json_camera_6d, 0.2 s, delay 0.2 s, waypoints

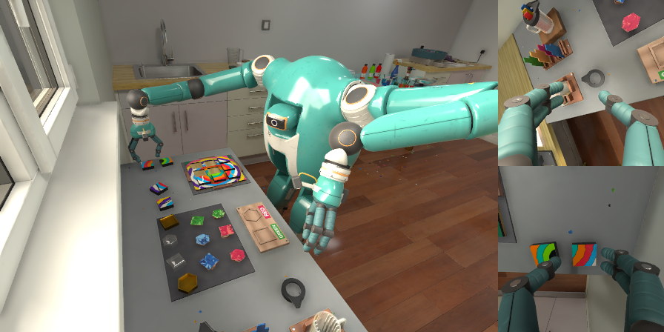R -416 -42 1026, -6 84 54, -87 22 -44, 59, tips 0 -39 145, 12 37 147, -12 38 147. L 136 164 560, -30 95 14, 4 -13 99, 52, tips 0 35 145, 12 -34 146, -12 -34 146. Base. Camera 598, 6 -84 -54
{"right": {"position": [-0.416, -0.042, 1.026], "rotation": [0.488, 0.493, -0.720, -0.871, 0.218, -0.441], "gripper": 0.059, "thumb": [0.000, -0.039, 0.145], "index": [0.012, 0.037, 0.147], "middle": [-0.012, 0.038, 0.147]}, "left": {"position": [0.136, 0.164, 0.560], "rotation": [-0.955, -0.298, -0.003, 0.039, -0.134, 0.990], "gripper": 0.052, "thumb": [0.000, 0.035, 0.145], "index": [0.012, -0.034, 0.146], "middle": [-0.012, -0.034, 0.146]}, "base": [0.000, 0.000, 0.000]}

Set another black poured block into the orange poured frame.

{"right": {"position": [-0.420, -0.039, 1.029], "rotation": [0.478, 0.501, -0.721, -0.876, 0.212, -0.433], "gripper": 0.059, "thumb": [0.000, -0.038, 0.145], "index": [0.012, 0.037, 0.147], "middle": [-0.012, 0.038, 0.147]}, "left": {"position": [0.136, 0.163, 0.560], "rotation": [-0.954, -0.298, -0.003, 0.039, -0.134, 0.990], "gripper": 0.051, "thumb": [0.000, 0.036, 0.145], "index": [0.012, -0.033, 0.146], "middle": [-0.012, -0.034, 0.146]}, "base": [-0.001, 0.000, 0.000]}
